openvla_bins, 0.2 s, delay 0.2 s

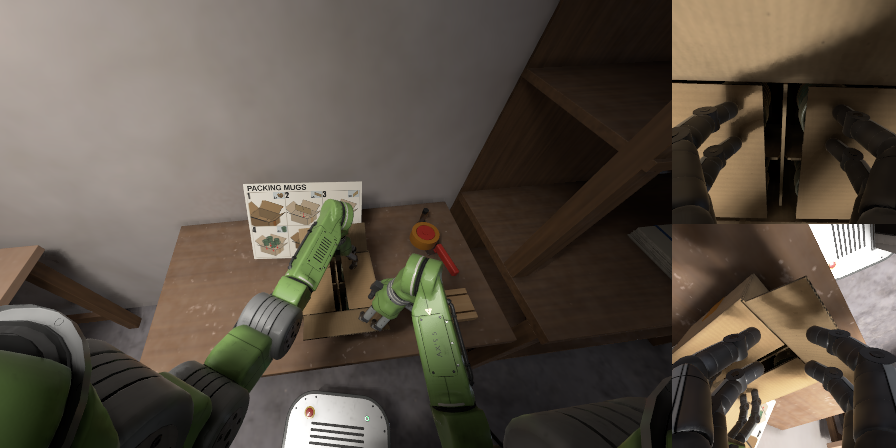R 101 230 704, -26 51 82, -47 68 -57, 40, tips 18 -28 147, 18 28 147, -18 28 146, -18 -28 147. L 0 133 873, 0 61 79, 99 -10 8, 84, tips 18 51 147, 18 -49 146, -18 -50 146, -18 50 146. Base. Head 5 52. Camera 895, 0 -62 -79

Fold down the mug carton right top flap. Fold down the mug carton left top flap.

126 146 116 122 172 175 80 128 128 128 128 128 128 128 128 128 128 128 128 128 128 128 128 128 128 170 128 128 128 128 127 129 128 128 128 128 128 128 128 128 128 128 128
